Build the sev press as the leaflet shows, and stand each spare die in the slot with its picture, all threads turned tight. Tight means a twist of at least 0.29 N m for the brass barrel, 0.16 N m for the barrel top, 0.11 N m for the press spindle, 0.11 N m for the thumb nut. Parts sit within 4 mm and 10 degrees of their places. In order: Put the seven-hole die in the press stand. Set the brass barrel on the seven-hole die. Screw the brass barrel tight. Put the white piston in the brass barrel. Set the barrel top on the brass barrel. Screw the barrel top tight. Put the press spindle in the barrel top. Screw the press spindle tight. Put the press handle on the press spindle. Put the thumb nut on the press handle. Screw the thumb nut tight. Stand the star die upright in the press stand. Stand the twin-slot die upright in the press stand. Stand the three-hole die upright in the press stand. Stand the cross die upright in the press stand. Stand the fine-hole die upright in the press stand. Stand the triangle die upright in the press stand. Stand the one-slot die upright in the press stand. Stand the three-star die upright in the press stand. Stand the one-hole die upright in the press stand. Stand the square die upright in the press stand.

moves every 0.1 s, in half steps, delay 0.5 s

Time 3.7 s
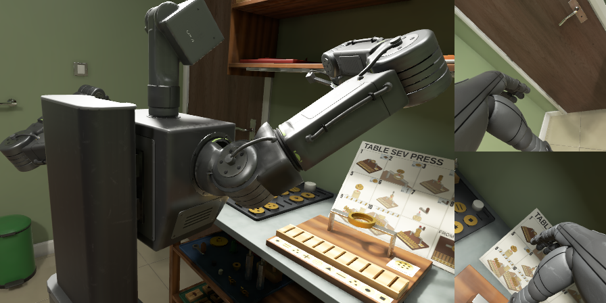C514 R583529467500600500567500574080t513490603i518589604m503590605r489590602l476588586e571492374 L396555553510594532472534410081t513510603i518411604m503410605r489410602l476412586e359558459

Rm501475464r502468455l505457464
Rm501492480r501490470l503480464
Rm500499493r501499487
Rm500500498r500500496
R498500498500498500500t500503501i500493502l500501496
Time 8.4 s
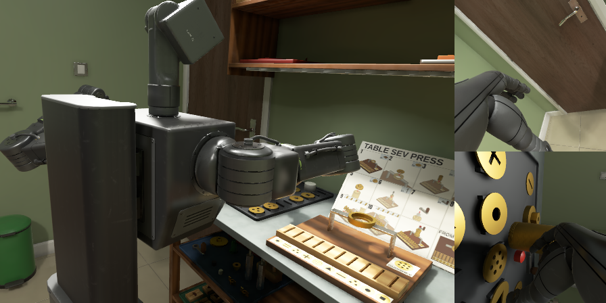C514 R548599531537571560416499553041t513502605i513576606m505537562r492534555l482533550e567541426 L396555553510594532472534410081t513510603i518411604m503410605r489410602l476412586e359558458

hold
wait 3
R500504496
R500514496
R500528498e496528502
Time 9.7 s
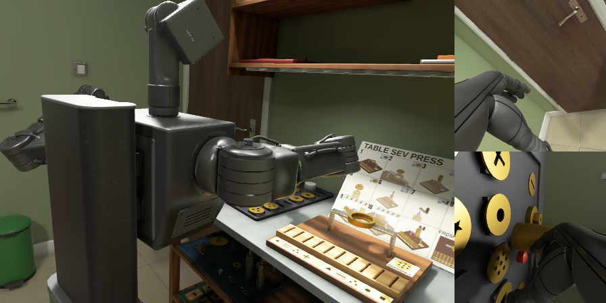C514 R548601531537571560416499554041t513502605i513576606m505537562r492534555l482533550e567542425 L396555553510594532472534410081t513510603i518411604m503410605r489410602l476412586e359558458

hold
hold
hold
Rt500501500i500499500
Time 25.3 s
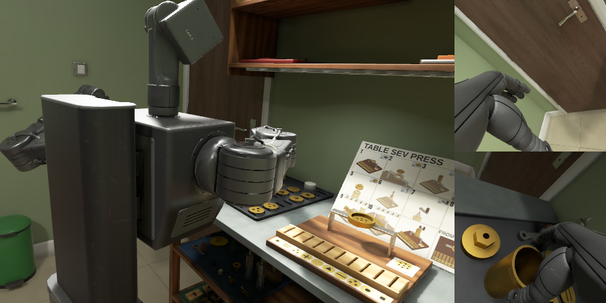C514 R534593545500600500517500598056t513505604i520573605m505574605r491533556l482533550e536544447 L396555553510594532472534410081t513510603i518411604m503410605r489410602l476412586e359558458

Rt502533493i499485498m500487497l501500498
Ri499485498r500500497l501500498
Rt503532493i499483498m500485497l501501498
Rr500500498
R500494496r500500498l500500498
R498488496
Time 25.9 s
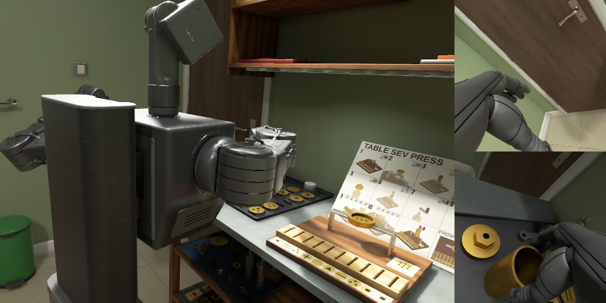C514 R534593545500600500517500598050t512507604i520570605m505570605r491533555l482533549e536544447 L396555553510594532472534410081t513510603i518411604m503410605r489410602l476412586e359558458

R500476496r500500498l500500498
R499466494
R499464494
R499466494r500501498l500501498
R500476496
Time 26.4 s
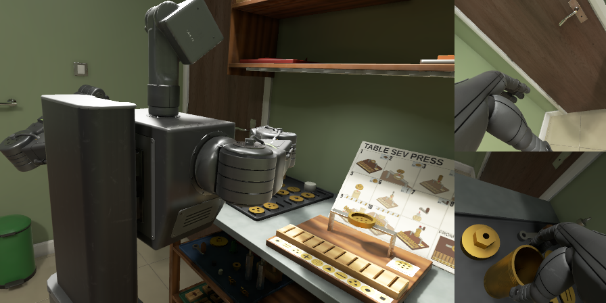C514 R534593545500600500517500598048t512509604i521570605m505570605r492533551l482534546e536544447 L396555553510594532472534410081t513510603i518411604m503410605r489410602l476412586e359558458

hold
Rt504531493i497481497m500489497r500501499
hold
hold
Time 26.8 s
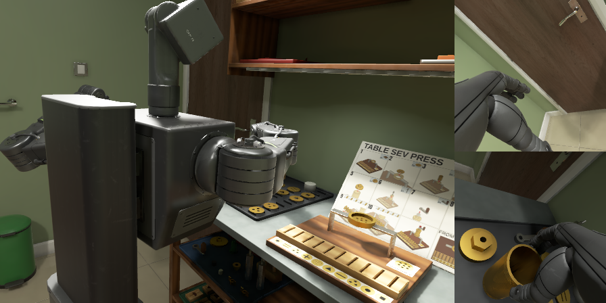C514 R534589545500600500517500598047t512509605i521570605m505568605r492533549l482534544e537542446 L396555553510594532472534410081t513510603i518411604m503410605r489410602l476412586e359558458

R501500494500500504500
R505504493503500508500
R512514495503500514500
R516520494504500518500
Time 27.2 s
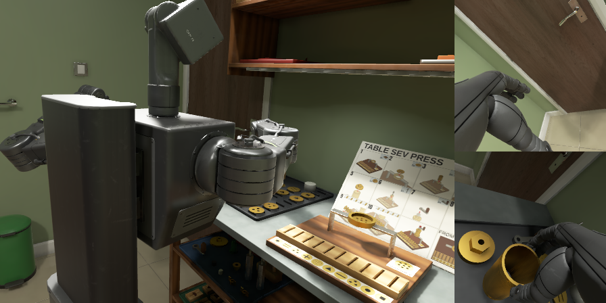C514 R534587545500600500517500598046t512509605i521570605m505566605r492535547l482535543e537541446 L396555554510594532472534410081t513510603i518411604m503410605r489410602l476412586e359558458

R516520494504500518500
R512518495503500512500
R506512495
R502508496
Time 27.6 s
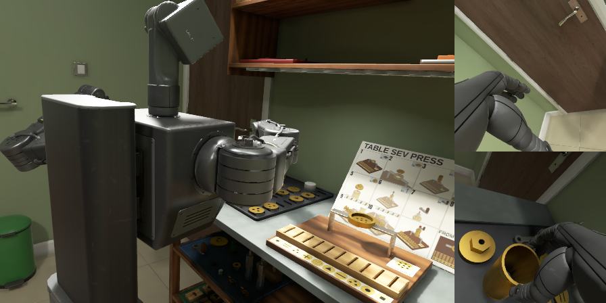C514 R534588545498600500517500599046t513509605i521570605m504566605r492535547l482535543e537541446 L396555553510594532472534410081t513510603i518411604m503410605r489410602l476412586e359558458

hold
hold
hold
Rt503524495i497486498m501493498r500501500
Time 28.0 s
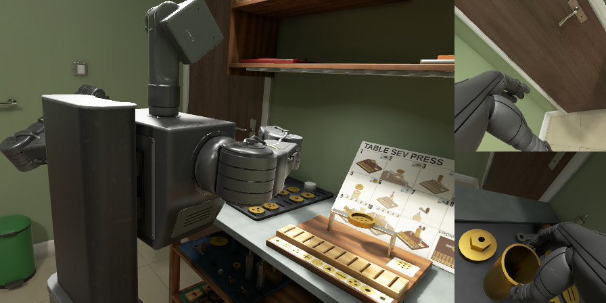C514 R536592545489599502517500599046t513509605i521570605m504566605r492535547l482535543e539544445 L396555553510594532472534410081t513510603i518411604m503410605r489410602l476412586e359558458

R500500496t501508500i499495500m500498500
Rt499500500i500501500m500501500r500499500
Rt499499500i500501500m500501500r500499500
Rt499499500i500502500m500502500
Rt500499500i500502500m500503500
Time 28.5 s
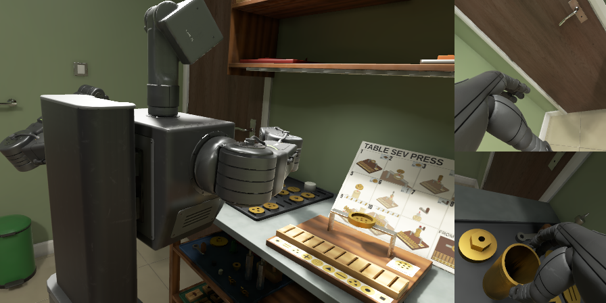C514 R536592545488599503517499599046t513509605i521570605m504566605r492535547l482535543e539545445 L396555553510594532472534410081t513510603i518411604m503410605r489410602l476412586e359558458

R498496496500500498500t500494499i500505500m500506500r500500501l500500501
R494496497499500494500t500491499i500510500m500511500r500500503l501498502
R488494497499500488500t500491500i499510500m501511501r500499503l500499504
R483494496496500484500t500495500i499505499m501508500r500499505l500499503
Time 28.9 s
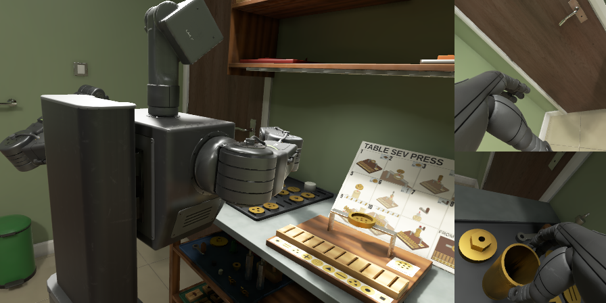C514 R536592545488599503517499599050t513507605i521572605m504567605r492535547l482535543e539545445 L396555553510594532472534410081t513510603i518411604m503410605r489410602l476412586e359558458

R485492495496500482500i499500500
R490492497497500486500r500500503l500500503
R494496497r500500503
Rl501500503
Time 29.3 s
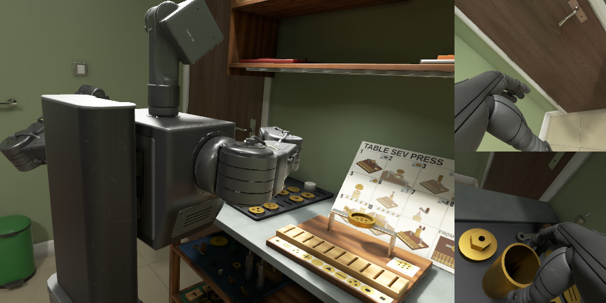C514 R536592545490599502517500599061t513501604i521578606m504574605r492535548l482534544e539545445 L396555553510594532472534410081t513510603i518411604m503410605r489410602l476412586e359558458

hold
hold
hold
R500502496
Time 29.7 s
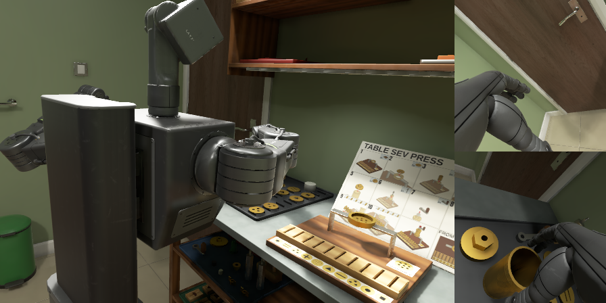C514 R534591545499600500517500599073t513496604i520582605m505581605r492534553l482533547e537543446 L396555553510594532472534410081t513510603i518411604m503410605r489410602l476412586e359558458

R500506496
R502510496
R502510496
hold
R500502496
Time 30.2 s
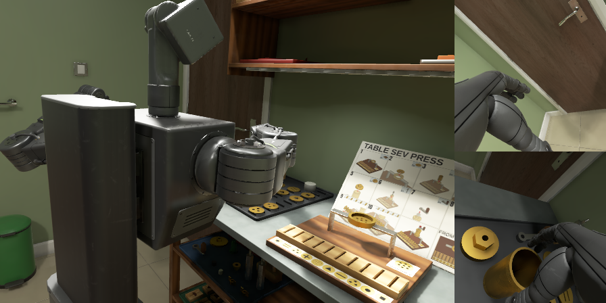C514 R534591545500600500517500599072t513496604i520582606m505582605r492533555l482533550e536543447 L396555553510594532472534410081t513510603i518411604m503410605r489410602l476412586e359558458

R500500496
hold
hold
hold
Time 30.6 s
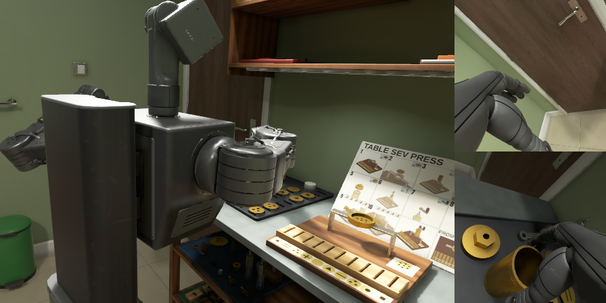C514 R534593545500600500517500599072t513496604i520582606m505582605r492533555l482533550e536544447 L396555553510594532472534410081t513510603i518411604m503410605r489410602l476412586e359558458

Rt500507501i500496500m500494501
hold
Rt500506500i500496500m500495500
Rt500504500i500496500m500495500
Rt500503500i500496500m500495500
Rt500504500i500496500m500495500
Rt500504500i500496500m500495500
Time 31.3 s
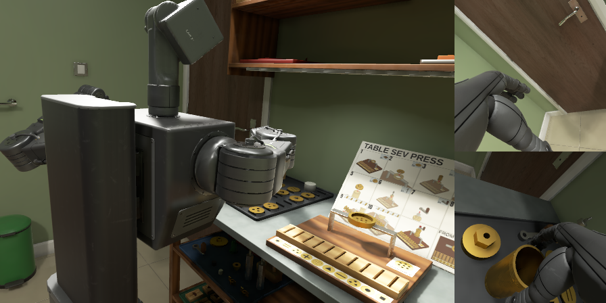C514 R534594545500600500517500599070t513498604i520581606m505580605r492533555l482533550e536544447 L396555553510594532472534410081t513510603i518411604m503410605r489410602l476412586e359558458

Ri500496500m500500499
R500498496t500499500i500496500
Ri500501500m500499500
Rt500511499i500496499m500493499r500500499l500500499
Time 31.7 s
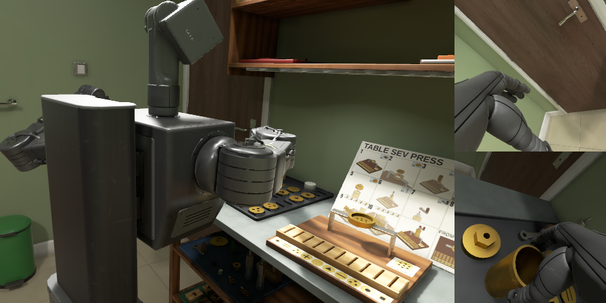C514 R534594545500600500517500599057t513505605i520575606m505573606r492533555l482533550e536544447 L396555553510594532472534410081t513510603i518411604m503410605r489410602l476412586e359558458

Rt501524497i499490499m500488498r500500498l500500498
Rt502531494i499485499m500484497r500500497
Ri499486499l500500498
Rt503531493i499484498m500483496r500500498l501500498
Rr500500498
Rr500500498l500500498
hold
Rr500500498l500500498
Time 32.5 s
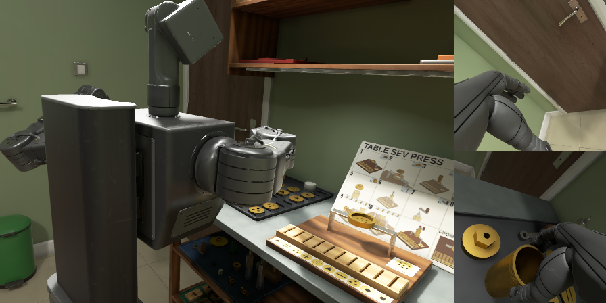C514 R534594545500600500517500599049t513508605i520570605m505570605r492533554l482533548e536545447 L396555553510594532472534410081t513510603i518411604m503410605r489410602l476412586e359558458

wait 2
R500494496m499483496r500501498l500501499
R500488496
R500476496
R500466496
R499464494r499501499l500501499
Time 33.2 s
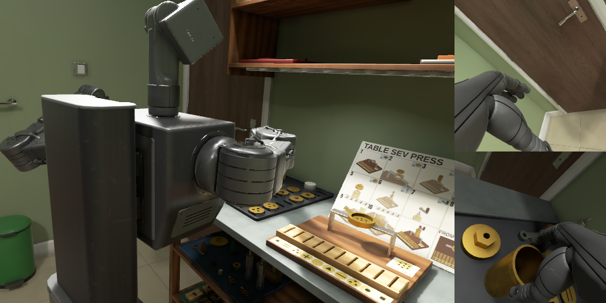C514 R534594545500600500517500599048t513509605i520570605m506570605r492533549l482533544e536544447 L396555553510594532472534410081t513510603i518411604m503410605r489410602l476412586e359558458

R499466494
hold
hold
R500494496
hold
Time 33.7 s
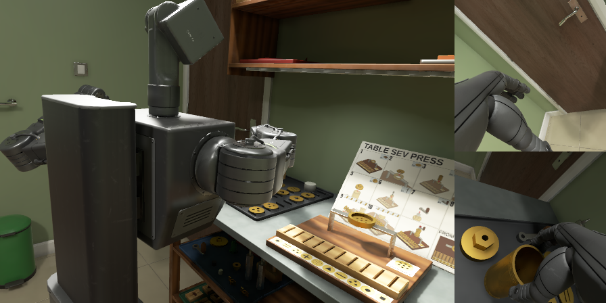C514 R534591545500600500517500599048t513509605i520570605m505569605r492534548l482534544e536543447 L396555554510594532472534410081t513510603i518411604m503410605r489410602l476412586e359558458

hold
hold
R508490483500498500500e523488492
R517484470500492500500
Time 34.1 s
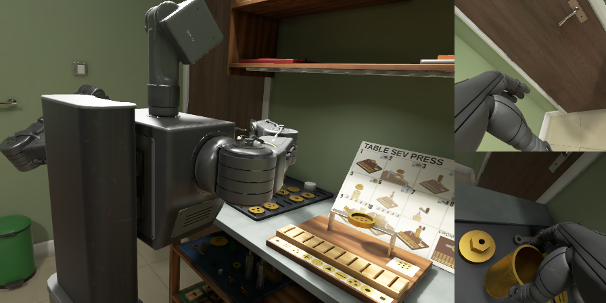C514 R534587545500600500517500599048t513509605i520570605m505569605r491535547l482535543e537541447 L396555553510594532472534410081t513510603i518411604m503410605r489410602l476412586e359558458

R535472444500484500500
R551462421500478500500 L502496496
R568454395500470500500t501531493r500501500
R579448378500466500500e632476391
R586448367500462500500e621484384
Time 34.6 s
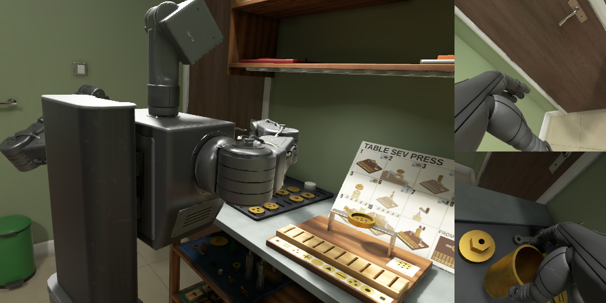C514 R534587544500600500517500599048t514509605i520570605m505569605r491535547l482535543e537541446 L396555554510594532472534410081t513510603i518411604m503410605r489410602l476412586e359558458

R587452361498460502500e606488375
R589456359498458502500
R591462359498458500500
R593464360498460500500
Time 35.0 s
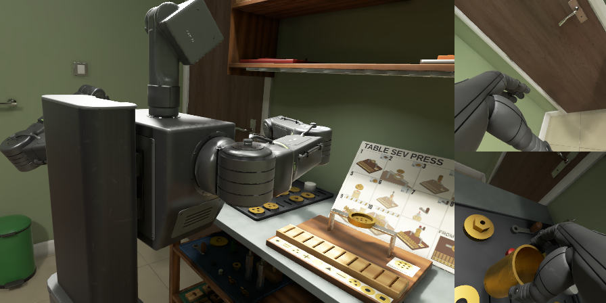C514 R543582532500600500504500600048t513509605i520570605m505569605r491535547l482535543e555538437 L396555554510594532472534410081t513510603i518411604m503410605r489410602l476412586e359558458

R593464360498460500500
R593464358498460500500e537506388
R591464359500458500500e529504389
R591466359500458500500e520496398
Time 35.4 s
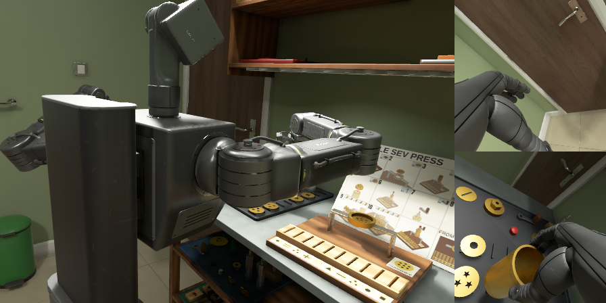C514 R557575510500600500481500598048t513509605i520570605m505569605r491536547l482535543e575535416 L396555553510594532472534410081t513510603i518411604m503410605r489410602l476412586e359558459

R591470359498458502500e513478402 Le500492500
R593480358498460502500e505462405
R591486365498462500500e500458420
R581492378500466500500e495458430
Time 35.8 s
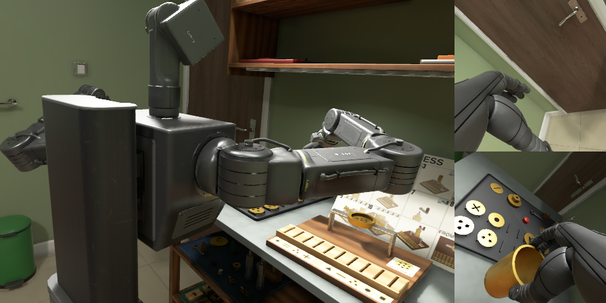C514 R573569487501600500460500592048t513509605i520570605m505569605r491536547l482535543e584537396 L396555553510594532472534410081t513510603i518411604m503410605r489410602l476412586e359558459

R566500397500470500500e495472450
R547504425500478500500e495476466
R531504451500486500500e496484480
R518502474e497486492
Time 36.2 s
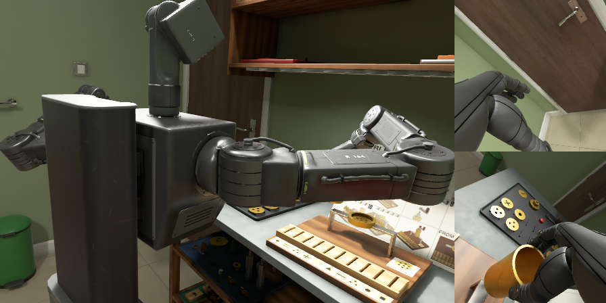C514 R588566464500600500440501580048t513509605i520570605m505569605r491536547l482535543e587535378 L396555553510594532472534410081t513510603i518411604m503410605r489410602l476412586e359558458

Re500494502
Rt500531493i498484498m501484496
hold
hold
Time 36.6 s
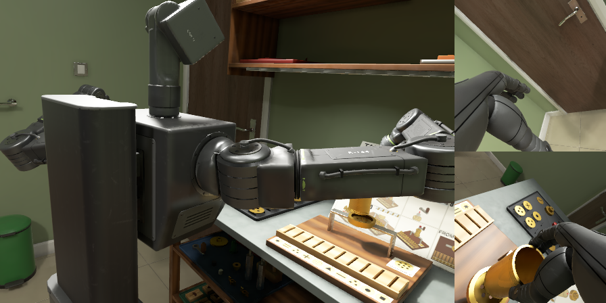C514 R598566448500600500428500569048t513509605i520570605m505569605r491536547l482535543e586530368 L396555553510594532472534410081t513510603i518411604m503410605r489410602l476412586e359558459

hold
hold
R496498500
Rt503531493
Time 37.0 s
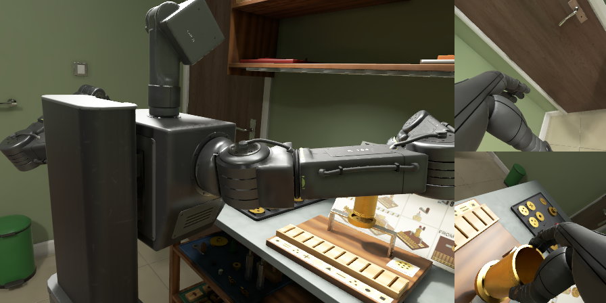C514 R600567446500600500426500568048t512509605i520570605m506570605r491536547l482535543e586528367 L396555553510594532472534410081t513510603i518411604m503410605r489410602l476412586e359558459

hold
R498496498
hold
hold
R498500498
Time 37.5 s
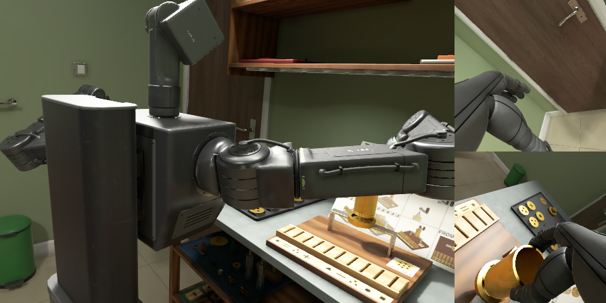C514 R600567446500600500426500568048t511509605i520570605m506570605r491536547l482535543e586528367 L396555553510594532472534410081t513510603i518411604m503410605r489410602l476412586e359558459

R498504498e500496502
R498508496500500502500e500494502
R498510496t504531493m499483496e498490498
R498508498
R498506498
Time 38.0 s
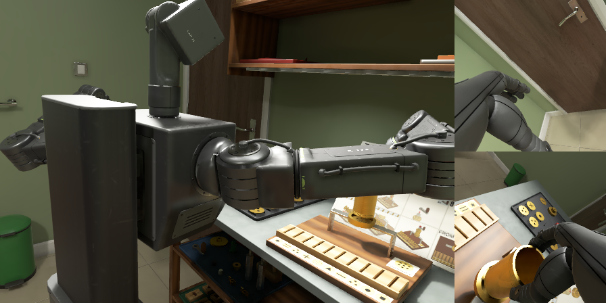C514 R600567447500600500426500568048t512509605i520570605m506570605r491536547l482535543e586528367 L396555553510594532472534410081t513510603i518411604m503410605r489410602l476412586e359558459

hold
hold
hold
hold
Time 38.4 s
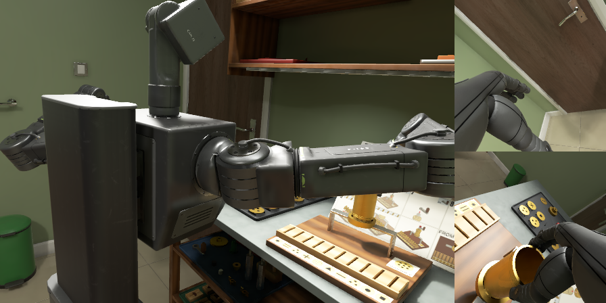C514 R600569446500600500426500568048t513508605i520570605m506570605r491536547l482535543e586528367 L396555553510594532472534410081t513510603i518411604m503410605r489410602l476412586e359558458

R498498496500542500500
R498498496500584500500
R498498496500616500500t501532493m500484496
R500498496502628500500e480490420
R500498496502630500500
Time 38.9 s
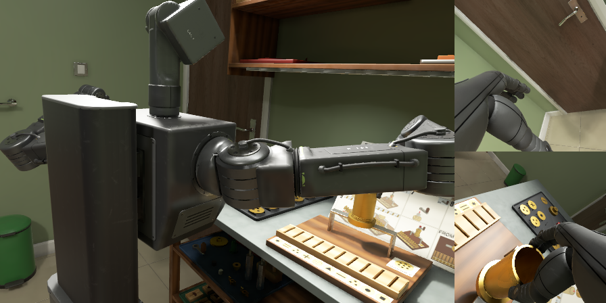C514 R600570447500600500426500568048t514508605i519570605m505569605r491536547l482535543e586527367 L396555553510594532472534410081t513510603i518411604m503410605r489410602l476412586e359558458

R498498498502632500500
R498498498502632500500
R498498498502632498500e497472508
R500496498502632498500
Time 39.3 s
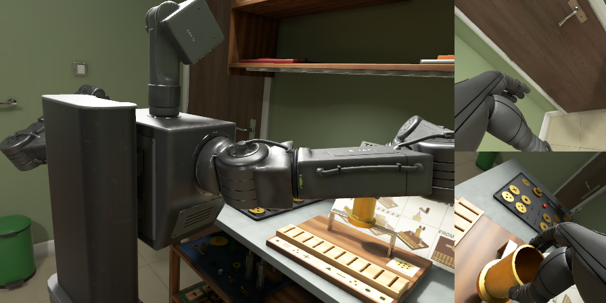C514 R600570447500600499455501589048t513509605i520570605m505570605r491536547l482535543e585527359 L396555553510594532472534410081t513510603i518411604m503410605r489410602l476412586e359558458

R500496498502632498500e506458558
R500498498502634498500t505531493e502440586
R498496498500626496500e492418601
R500496496500592496500e488428582
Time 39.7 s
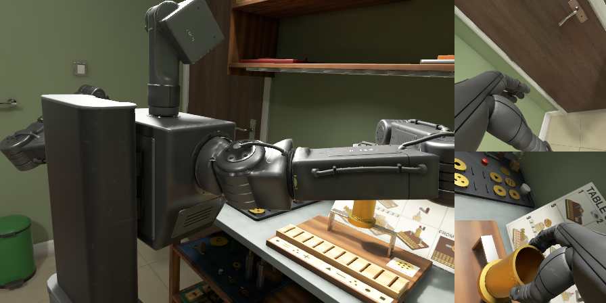C514 R599570447499600499528502596048t511509605i520570605m505570605r491536547l482535543e582525351 L396555553510594532472534410081t513510603i518411604m503410605r489410602l476412586e359557458

hold
R500496496500520498500
hold
hold
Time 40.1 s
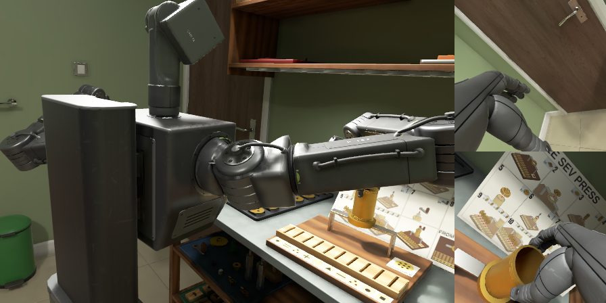C514 R599570447498600500586501551048t511509605i520570605m505570605r491536547l482535543e582518358 L396555553510594532472534410081t513510603i518411604m503410605r489410602l476412586e359558459

hold
R498498498t501516498i499492499m500491498
R498498498500494500500t499500500i500500501m500500501e496490498
R498498498500458500500t500499500i500501500m500501500e497504466
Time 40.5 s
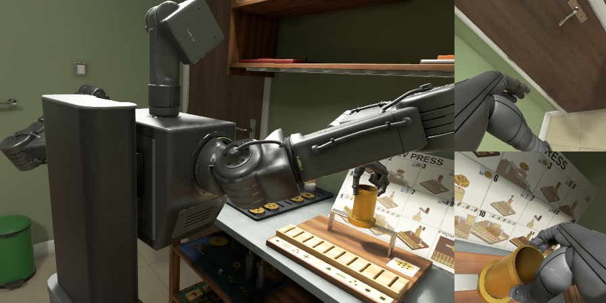C514 R599570447500600501599500514048t513509605i520570605m505570605r491536547l482535543e581510368 L396555554510594532472534410081t513510603i518411604m503410605r489410602l476412586e359557458

R498498498500414500500t500499500i500501500m500501500
R498498498500382500500t500498500i500501500m500502500e509574407
R498498496500368500500t500498500i500502500m500502500e509590409
R501500494500364500500t500494500i500507500m500506500r500500502l500499503
R502500496502364500500t500496500i500506500m501505499r500499503
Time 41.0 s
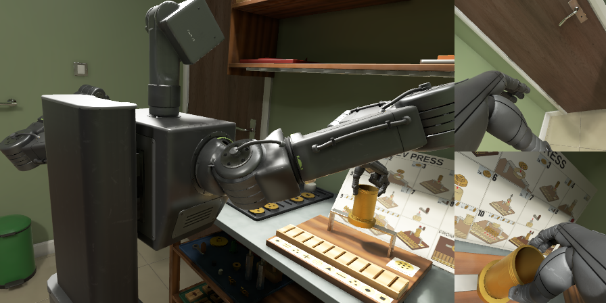C514 R599570447500600500599500514050t513508605i520571606m505570606r491536547l482535543e581509368 L396555553510594532472534410081t513510603i518411604m503410605r489410602l476412586e359557458

R502498498504364500500i500502499m500502499r500498506l500498505
R502496498504364502500i500498500m500499500
R502496498504364502500t500501500i500498500m500498500r500500503l500500502
R500496500504362502500r500500502l501500501e518508567
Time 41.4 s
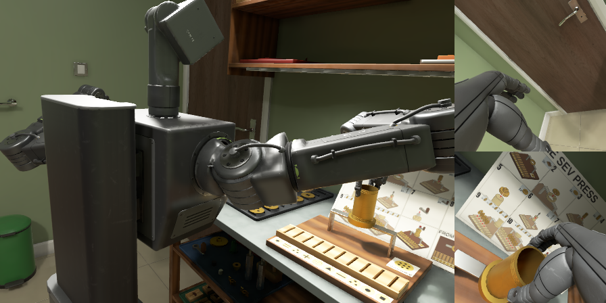C514 R599570447499600499576501565055t513505605i520573606m505574606r491536547l482535543e582517356 L396555553510594532472534410081t513510603i518411604m503410605r489410602l476412586e359557459

R498496500504362502500r500500502l501500501
R498496500504368502500e516496599
R496496500504406502500l500500501
R496498498502448502500l500500501
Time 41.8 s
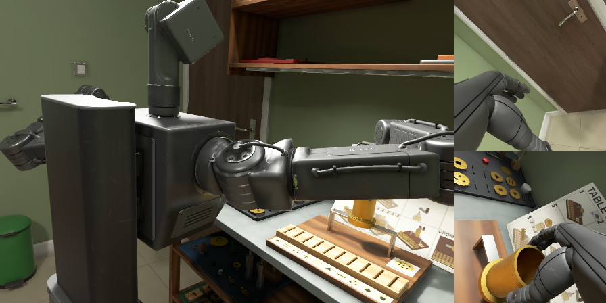C514 R599570446500600498509502600063t513502605i520577605m505578605r492534553l482533548e582525351 L396555553510594532472534410081t513510603i518411604m503410605r489410602l476412586e359557459

hold
hold
hold
hold
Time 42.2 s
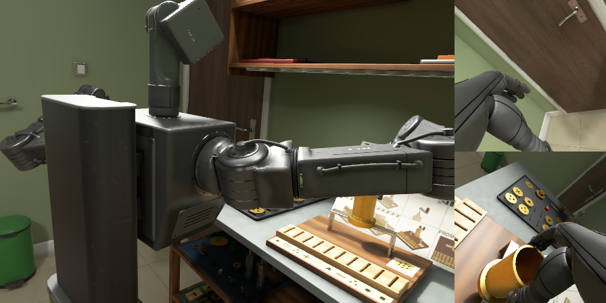C514 R599570446500600499437501577061t513502605i520576606m505576605r492534555l482533549e585526364 L396555553510594532472534410081t513510603i518411604m503410605r489410602l476412586e359557459

hold
hold
R502500498
hold
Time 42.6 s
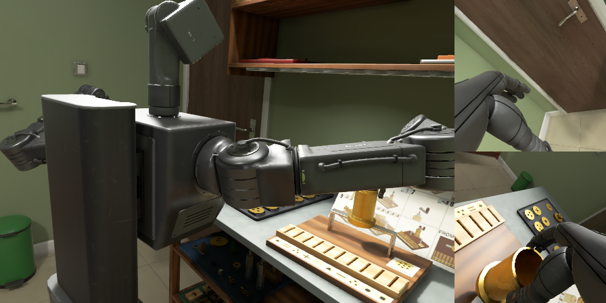C514 R599569446500600500421499561061t513502605i520576606m505576605r492534555l482533550e586526369 L396555553510594532472534410081t513510603i518411604m503410605r489410602l476412586e359557458

hold
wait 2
Rt500504500i500496500m500495500
hold
Ri500496500m500495500
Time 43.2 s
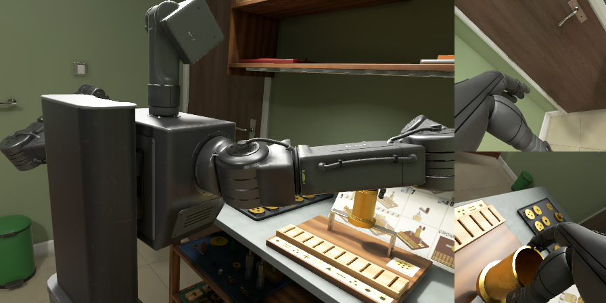C514 R599570446500600500421500561061t513502605i520576606m505576605r492534555l482533550e586526369 L396555553510594532472534410081t513510603i518411604m503410605r489410602l476412586e359557458

Rt499504500i500496500m500495500
Ri500496500m500495500
Rt500499500i500496500m500501500
Rt500503500i500499500m500498500
Rt500509500i500497500m500495499r500500499l500500499
Rt501516499i500495500m500492499r500500497l501500498
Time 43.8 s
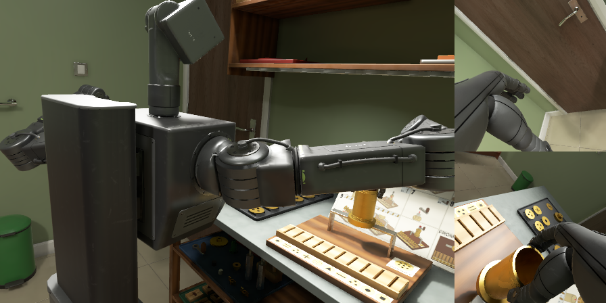C514 R599570446500600500421500561053t513506605i520572606m505572605r492534555l482533550e586526369 L396555553510594532472534410081t513510603i518411604m503410605r489410602l476412586e359557458

Ri499494500
R498498498500522498500t500516498i499493499m500491498l501500498
R498500498500564498500i499492499r500500498l500500498
R500500498500604498500r500500498l500500498e486494415
R500498498500626500500r500500498l500500498
R500498500502634500500
R500500500504636500500t501515499r500500498l500501498
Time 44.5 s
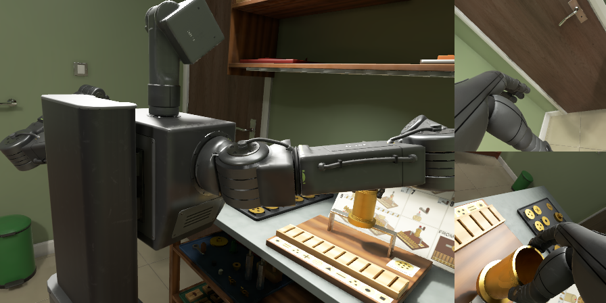C514 R599570446500600500421500561050t513507605i520570606m505570605r492534553l482533548e586526369 L396555553510594532472534410081t513510603i518411604m503410605r489410602l476412586e359557458

R500500500504636500500
R500498500504636500500
R500498500502636500500t502515499r500501498l500501499
R502498500502638498500
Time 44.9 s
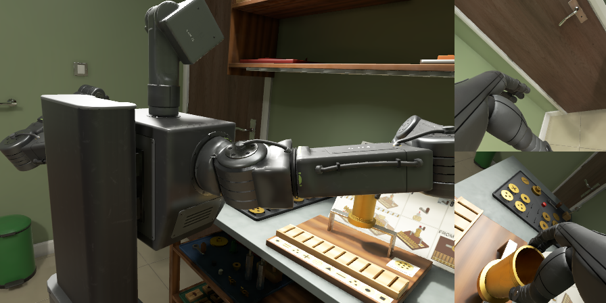C514 R599570446501600498457502590049t512508605i520570605m506570605r492534551l482533546e584525359 L396555553510594532472534410081t513510603i518411604m503410605r489410602l476412586e359558458

R502498500502638498500e505452574
R502498498502638498500e499436599
R502498498500616496500i499493500r500501499e493434595
R500498498500574496500
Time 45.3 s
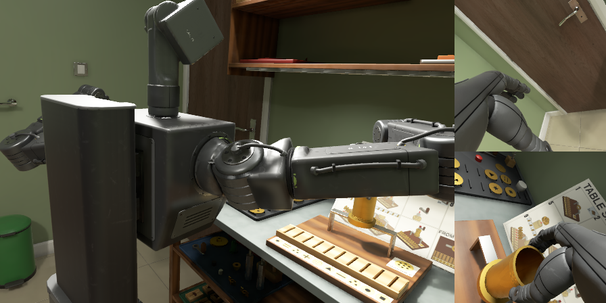C514 R599570447500600499533501594049t512508605i520570605m506570605r492534549l482534544e582523351 L396555553510594532472534410081t513510603i518411604m503410605r489410602l476412586e359557459

hold
R500498496
hold
hold
